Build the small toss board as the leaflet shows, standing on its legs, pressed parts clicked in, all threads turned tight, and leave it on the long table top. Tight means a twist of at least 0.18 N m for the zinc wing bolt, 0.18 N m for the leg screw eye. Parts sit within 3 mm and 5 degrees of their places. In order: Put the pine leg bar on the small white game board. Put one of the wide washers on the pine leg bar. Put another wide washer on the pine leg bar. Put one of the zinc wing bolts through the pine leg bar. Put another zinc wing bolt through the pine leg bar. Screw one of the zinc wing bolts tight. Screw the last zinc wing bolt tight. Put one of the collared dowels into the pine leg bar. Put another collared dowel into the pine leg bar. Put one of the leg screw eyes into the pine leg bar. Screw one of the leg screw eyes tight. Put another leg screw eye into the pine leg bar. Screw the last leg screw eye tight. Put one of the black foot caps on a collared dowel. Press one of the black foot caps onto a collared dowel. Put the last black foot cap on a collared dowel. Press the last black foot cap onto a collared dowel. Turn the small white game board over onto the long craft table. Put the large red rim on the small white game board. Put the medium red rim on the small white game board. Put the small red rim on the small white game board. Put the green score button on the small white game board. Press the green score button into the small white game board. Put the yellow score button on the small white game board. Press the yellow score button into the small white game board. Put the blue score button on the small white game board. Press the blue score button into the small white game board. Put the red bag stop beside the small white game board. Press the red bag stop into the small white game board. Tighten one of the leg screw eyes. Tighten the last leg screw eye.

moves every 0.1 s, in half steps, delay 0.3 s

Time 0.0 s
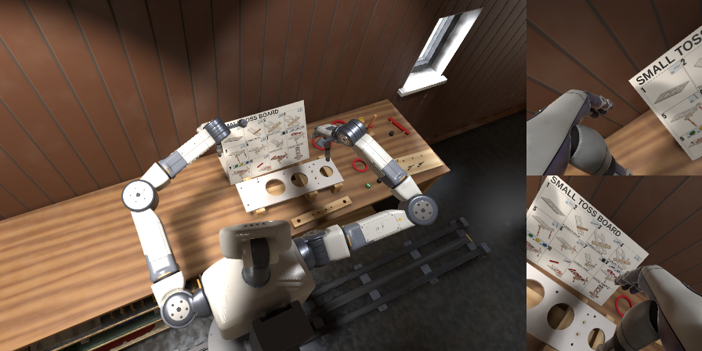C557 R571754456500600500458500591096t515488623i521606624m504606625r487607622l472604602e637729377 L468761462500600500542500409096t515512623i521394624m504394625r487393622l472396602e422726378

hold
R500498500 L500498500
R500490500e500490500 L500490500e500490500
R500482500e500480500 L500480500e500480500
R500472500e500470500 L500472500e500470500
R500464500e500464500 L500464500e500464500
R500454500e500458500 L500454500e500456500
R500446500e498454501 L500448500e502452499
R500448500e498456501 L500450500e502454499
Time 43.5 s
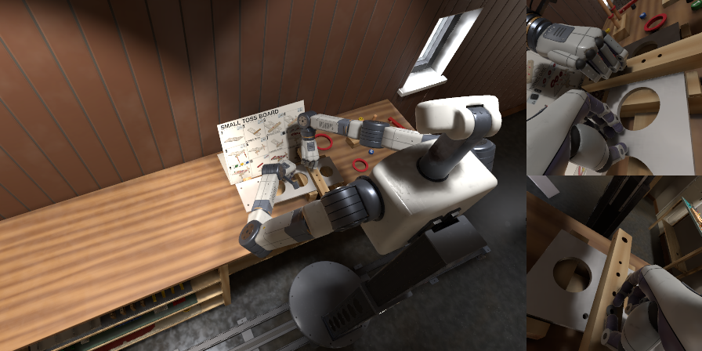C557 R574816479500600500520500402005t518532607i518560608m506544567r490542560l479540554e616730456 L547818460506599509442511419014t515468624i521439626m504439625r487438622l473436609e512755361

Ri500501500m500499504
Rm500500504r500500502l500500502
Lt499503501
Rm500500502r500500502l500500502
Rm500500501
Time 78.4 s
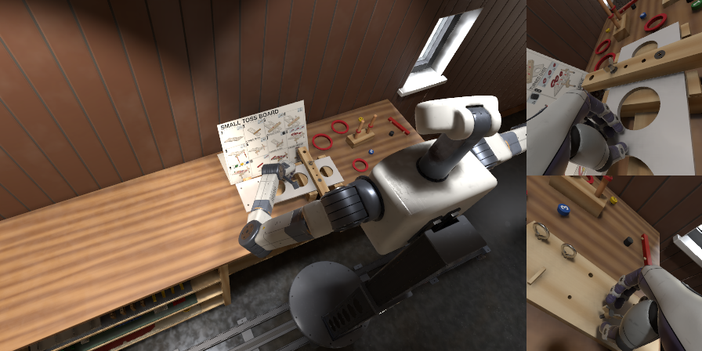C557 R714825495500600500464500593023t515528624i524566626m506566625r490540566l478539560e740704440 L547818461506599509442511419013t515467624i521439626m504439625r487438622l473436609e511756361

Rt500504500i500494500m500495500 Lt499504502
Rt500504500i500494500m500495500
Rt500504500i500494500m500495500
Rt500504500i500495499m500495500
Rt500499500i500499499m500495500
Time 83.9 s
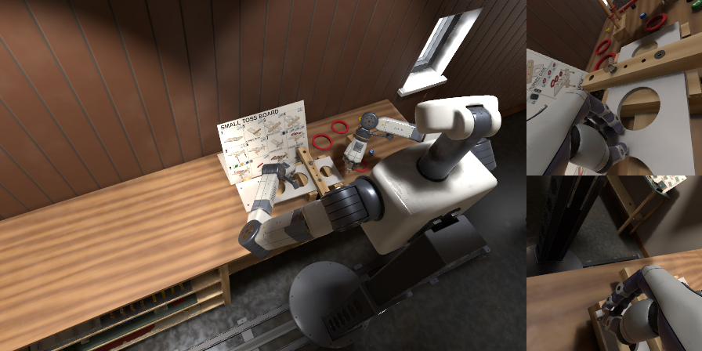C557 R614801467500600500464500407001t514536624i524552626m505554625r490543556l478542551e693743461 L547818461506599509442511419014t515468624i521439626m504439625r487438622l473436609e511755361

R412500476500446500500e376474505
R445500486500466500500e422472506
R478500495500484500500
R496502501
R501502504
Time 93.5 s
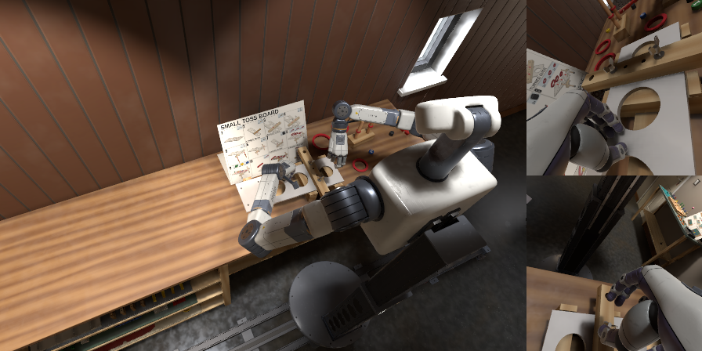C557 R597785464503600500500500400034t516522624i523571625m507572625r490540566l479540559e670733474 L547818461506599509442511419014t515468624i521439626m504439625r487438622l473436609e511755361

R483500478484500515500e508502497
R477500472480502520500e509506496
R471496467476504525500e509506496
R466494463474506529500e511506495
R461488463472508533500e513508494
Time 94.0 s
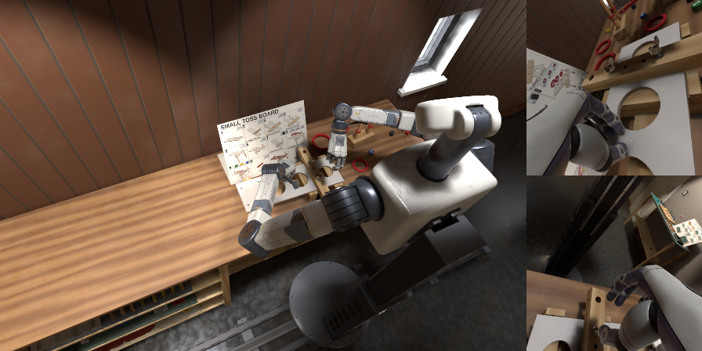C557 R594784460494600492500492400034t516522624i523571625m507572625r490540566l479540559e670734473 L547818461506599509442511419013t515468624i521439626m504439625r487438622l473436609e511755361

R455484465470512534500e513508494
R451478470469516537500e514508493
R446472476469524540500e519508492
R442468485469530540500e521510491
R440464499469538540500e521510491
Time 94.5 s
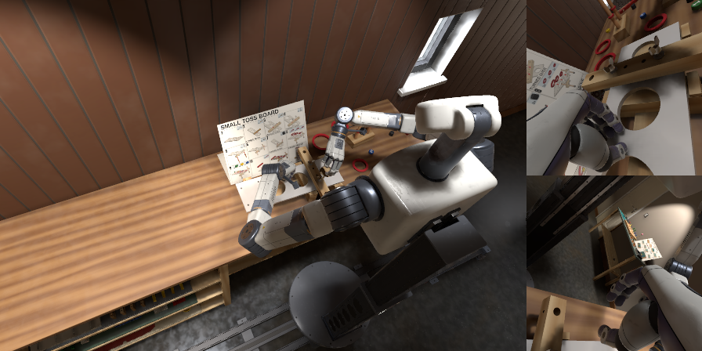C557 R584781449468590471500470405034t515522624i524571625m507571625r490540566l479540559e673735472 L547818461506599509442511419013t515468624i521439626m504439625r487438622l473436609e511755361

R436462516471544536500e519510490
R435464536473554532500e519510490
R435470555477562527500e519508490
R440480573481566518500e518508491
R450490588481568508500e514506493
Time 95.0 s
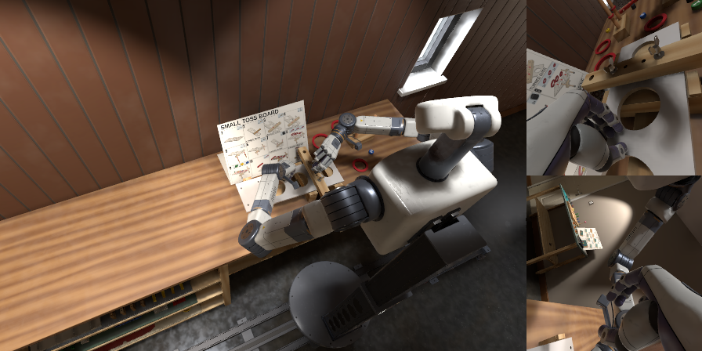C557 R568771446431564466489444418034t515522624i524571625m507571625r490540566l479540559e678737470 L547818461506599509442511419013t515468624i521439626m504439625r487438622l473436609e511755361

R460504596484568498500e514506493
R472520600487568487500e513506494
R486532595488564479500e508506494
R500544591491560472500e507504496
R514554582496552464500
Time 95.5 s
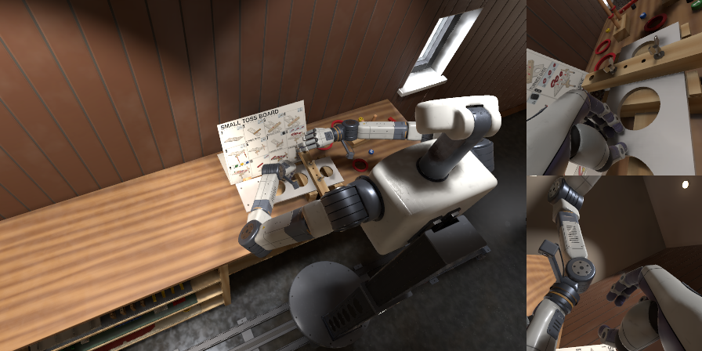C557 R553766466414552502456429445034t515522624i524571625m507571625r490540566l479540559e681738469 L547818461506599509442511419013t515468624i521439626m504439625r487438622l473436609e511755361

R525564570497544456500e499504496
R534564554500534450500e495506496
R541566537503522443500e492506498
R545562521505510439500e488504501
R548554504504496437500e486504500
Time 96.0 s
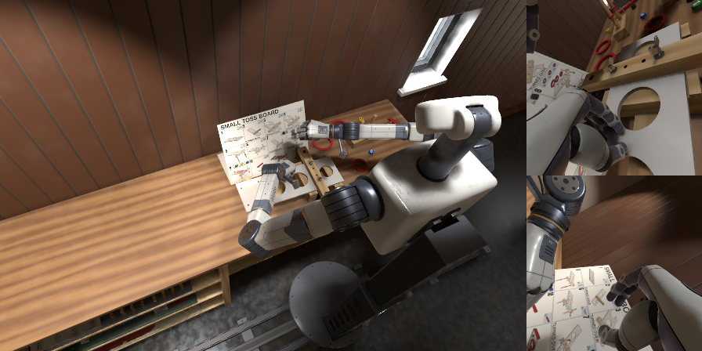C557 R556779489441573535420444480034t515522624i524571625m507571625r490540566l479540559e682739468 L547818461506599509442511419013t515468624i521439626m504439625r487438622l473436609e511755361

R550544489501482440500e483504499
R548534475499468443500e482502502
R547522466495458448500e481502503
R543510460491452453500e479502502
R541500456488446460500e479500502
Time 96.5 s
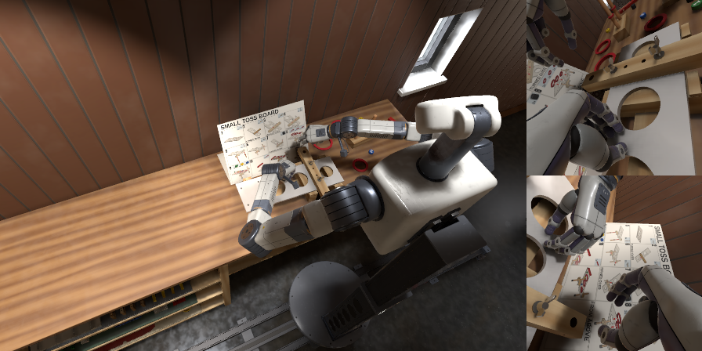C557 R570794492486591540402492482034t515522624i524571625m507571625r490540566l479540559e680740468 L547818461506599509442511419013t515468624i521439626m504439625r487438622l473436609e511755361

R538494453485442467500e482500502
R537488454482442473500e482500502
R535484455481442479500e484502501
R533480459478444486500e487500502
R531478463478446488500e487500502
